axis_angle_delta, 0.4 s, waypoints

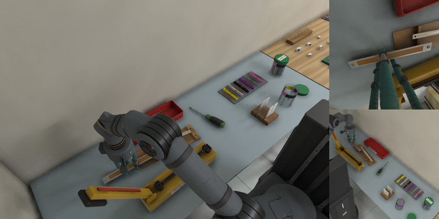R 307 -487 33, -8 2 -100, -92 -38 7, 41. Base. Camera 452 -4 924, -38 -54 -75, -80 60 -4

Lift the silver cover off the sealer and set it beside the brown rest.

position: -0.2 0.1 -1.4; rotation: -0.30 0.12 0.94 0.2; gripper: 3.7
base: -0.1 0.0 0.0
